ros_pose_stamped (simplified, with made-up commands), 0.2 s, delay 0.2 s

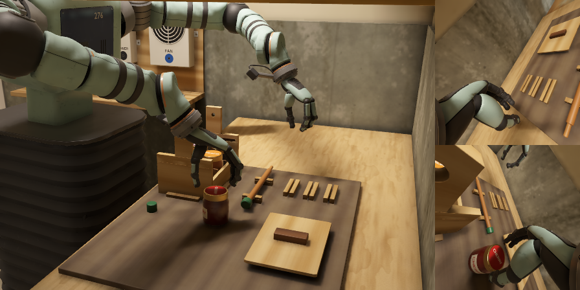R 494 -133 899, 11 -17 -98, 84 54 0, 59, tips 12 4 104, 20 75 105, 5 75 105. L 575 170 943, 0 0 -100, -97 26 0, 18, tips 12 -23 105, 20 -54 106, 6 -54 105. Base. Camera 858 -893 1272, -40 85 -33, 90 43 0
right_pose: {position: {x: 0.4938, y: -0.1326, z: 0.8992}, orientation: {x: 0.478, y: 0.873, z: -0.046, w: 0.089}}
right_gripper: {position: 0.0586}
right_thumb: {thumb_x: 0.0123, thumb_y: 0.0037, thumb_z: 0.1041}
right_index: {index_x: 0.0203, index_y: 0.0747, index_z: 0.1054}
right_middle: {middle_x: 0.0053, middle_y: 0.0750, middle_z: 0.1053}
left_pose: {position: {x: 0.5747, y: 0.1696, z: 0.9428}, orientation: {x: -0.609, y: 0.793, z: 0.000, w: 0.001}}
left_gripper: {position: 0.0183}
left_thumb: {thumb_x: 0.0124, thumb_y: -0.0235, thumb_z: 0.1048}
left_index: {index_x: 0.0200, index_y: -0.0544, index_z: 0.1056}
left_middle: {middle_x: 0.0059, middle_y: -0.0544, middle_z: 0.1050}
base: {forward: 0.0000, left: 0.0000, turn_left: 0.000}

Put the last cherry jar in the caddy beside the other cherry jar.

right_pose: {position: {x: 0.4935, y: -0.1324, z: 0.8883}, orientation: {x: 0.474, y: 0.874, z: -0.050, w: 0.094}}
right_gripper: {position: 0.0474}
right_thumb: {thumb_x: 0.0123, thumb_y: 0.0097, thumb_z: 0.1041}
right_index: {index_x: 0.0203, index_y: 0.0697, index_z: 0.1054}
right_middle: {middle_x: 0.0053, middle_y: 0.0701, middle_z: 0.1053}
left_pose: {position: {x: 0.5750, y: 0.1693, z: 0.9424}, orientation: {x: -0.609, y: 0.793, z: 0.000, w: 0.000}}
left_gripper: {position: 0.0182}
left_thumb: {thumb_x: 0.0125, thumb_y: -0.0239, thumb_z: 0.1041}
left_index: {index_x: 0.0199, index_y: -0.0543, index_z: 0.1047}
left_middle: {middle_x: 0.0059, middle_y: -0.0543, middle_z: 0.1050}
base: {forward: 0.0001, left: 0.0000, turn_left: 0.000}
